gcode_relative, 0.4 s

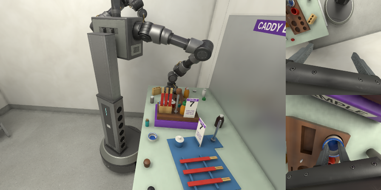R 182 -424 872, -1 0 -100, -87 49 1, 25. L 315 -35 1299, 0 0 -100, 0 100 0, 110. Base. Camera -761 -817 1507, 70 50 -51, 58 -81 0

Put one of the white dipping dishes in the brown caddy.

T1 G91 G1 X-0.2 Y-0.2 Z-9.9 A0.0 B0.0 C0.0 S29.4
